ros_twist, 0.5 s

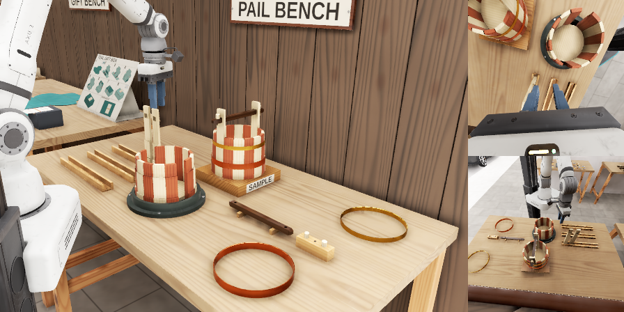R 461 -308 261, -1 -1 -100, -82 58 0, 28. Base. Camera -790 -354 547, 93 -14 -35, -15 -99 1

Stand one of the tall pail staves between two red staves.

twist: {linear: {x: 0.152, y: 0.024, z: -0.026}, angular: {x: -0.01, y: 0.00, z: -0.60}}
gripper: {position: 0.028}
cmd_vel: {linear: {x: 0.000, y: 0.000}, angular: {z: 0.000}}
